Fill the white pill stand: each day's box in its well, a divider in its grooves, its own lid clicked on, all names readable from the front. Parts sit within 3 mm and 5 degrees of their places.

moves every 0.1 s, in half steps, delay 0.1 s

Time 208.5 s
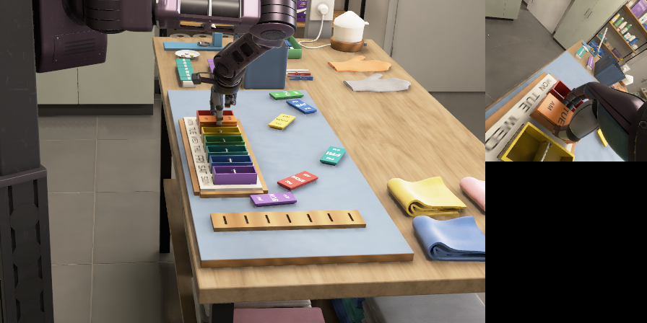C524 R493676708500600500484500599035t512516605i520563605m505564605r492535547l482535543e520593636

Rt499500500i499500500m501500500r500499501l500499501
Rt500498500i500502500m500502500
Rt500497500i500503500m500503500
hold
hold
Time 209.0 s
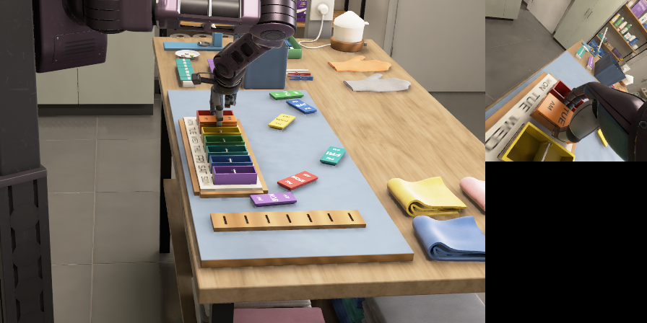C524 R493676708500600500484500599042t512513604i520566605m505567605r492534548l481534543e520593636

R499492502t500499500r500500502l500500502
R497476500r500501504l501499503
R497472500t500513500i500488500m500488500r500500507l501499506
R497482500t500512500
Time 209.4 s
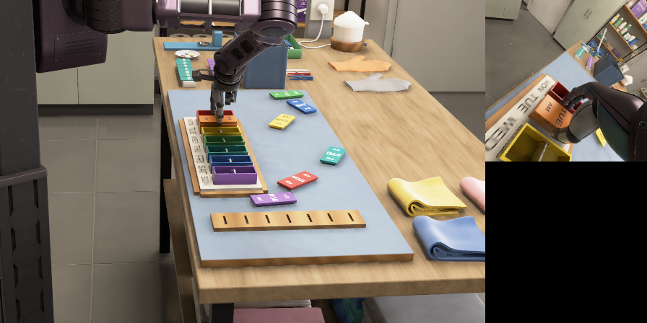C524 R493674708500600500484500599042t512512604i520566605m505567605r492534551l482533546e520591636

Rt500511500i500489500m500489500
Rt501504499i499498500m500497499
Rt500503500i500498500m500497500
Rt500503499i499498499m500497499
Rt500501500i500498500m500499500
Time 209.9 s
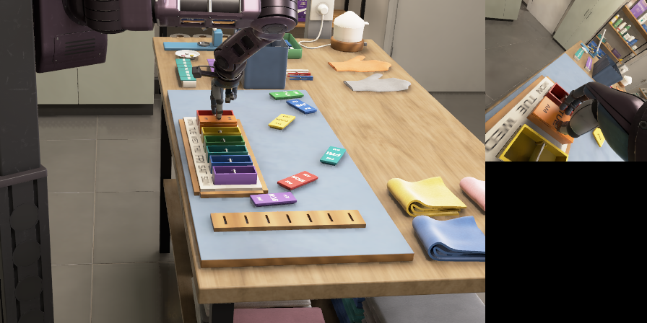C524 R493672708500600500484500599018t513525604i520555605m505554605r492534555l482533550e520590636

Rt500504499i500497499m500498499
R497502500t500498500i500502500m500501500
R499508502t500504499i500499499m500498499r500500499
R499512502t500498501i500501501m500501501r499500500
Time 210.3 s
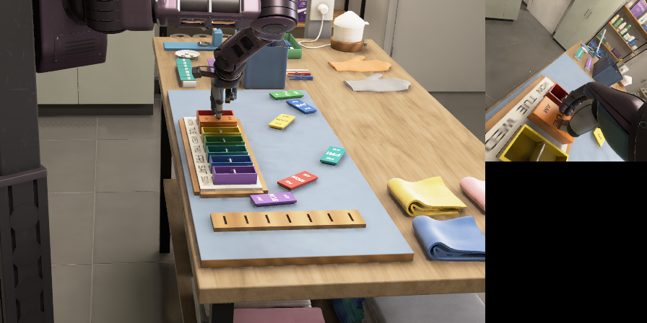C524 R493673708500600500484500599014t513527604i520553604m505552605r492534555l482533550e520590636

R499512502
R498512499t500499501i500502501
R498512499t501505499i500499500m500498499r500500499l500500499
Rt501509497i500497499m500496498r500500497l500500498
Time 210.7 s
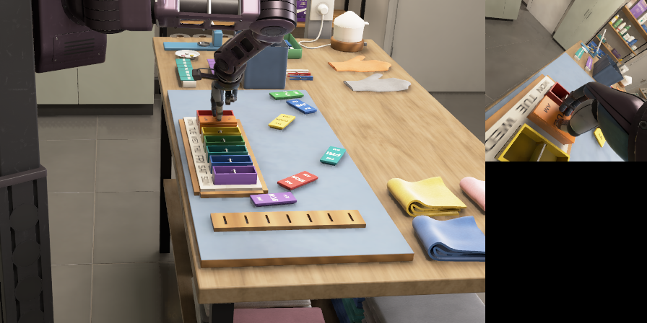C524 R494674709500600500484500599012t512528604i519552605m505552605r491534555l482533550e520591636

Rt501506498i500498499m500497499
Rt500502499m500500501l501500498
R498506496t499490502i500505501m500506501r500500502l500500501
R498496496i501506502m500507502r500500502
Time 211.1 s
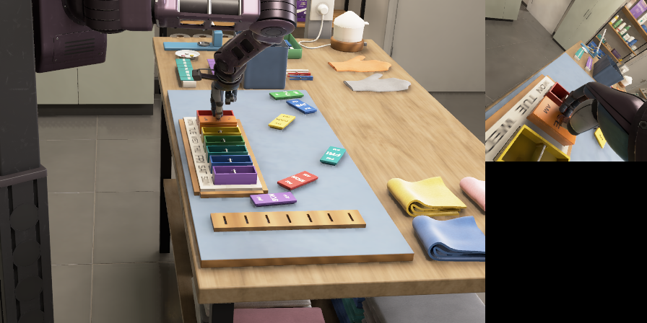C524 R493674709500600500484500599005t513533602i519551604m505549604r491534553l482533548e520591636

R501486496500502500500t500491502i501506502m500507501
R510482497500510500500t500494502i501505502m500503501r500500501l500500501
R523482492500522500500t500495501i500503500m500503500
R544490485500540500500
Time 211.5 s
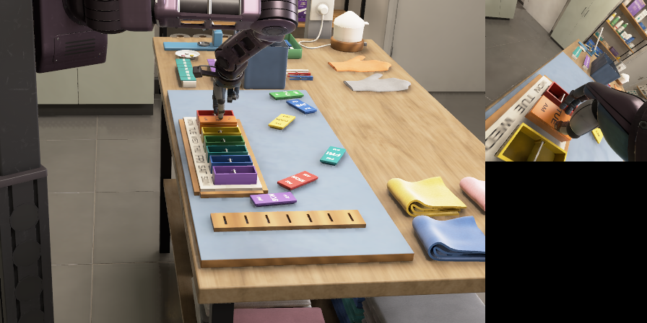C524 R495672708500600500489500599022t513523605i520558606m505556605r491534555l482533549e520590634

R561496478500556500500t500496500i500503499m500504500e500526453
R574500475498564499500t500496500i500503500m500504500
R576498475498566499500t500496500i500504500m500504500
R576500475500568500500t500494500i500505500m500505500
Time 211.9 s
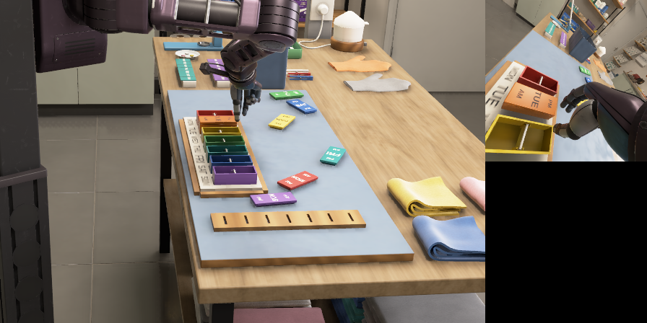C524 R508671703500600500527500596030t512518605i520561606m505561605r491534555l482533550e520594625

R576498475501568498500t500496500
R575500474500568497500t500494500i500506500m500506500e498510489
R576500475500566497500i500504500m500504500e500504497
R575498476500566500500t500496500i500504500m500504500
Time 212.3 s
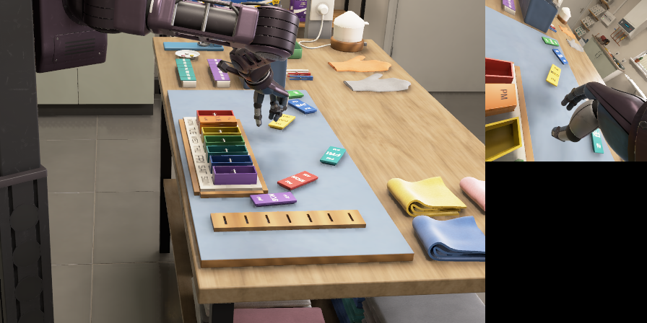C524 R524671698500600500569500573042t512512605i520567606m505567605r491534555l482533550e520598620

R575498476500568500500
R574500475498566499500
R575500474498568499500
R575500476498568499500e501504526
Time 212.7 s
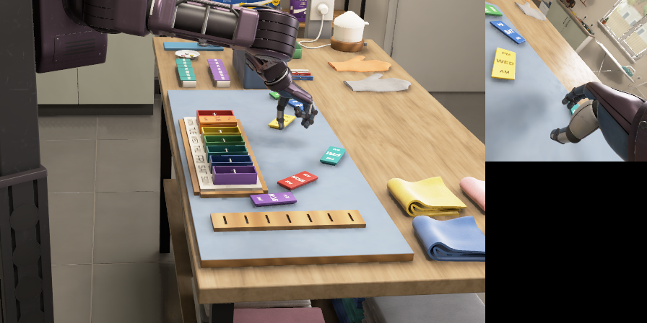C524 R540671692499600500594501533048t512510605i520570605m505570605r491534555l482533550e520599621

R575506476498566499500e500504533
R575518476500566497500e499512542
R570532477498562499500e496518549
R553534482500548500500e495514546
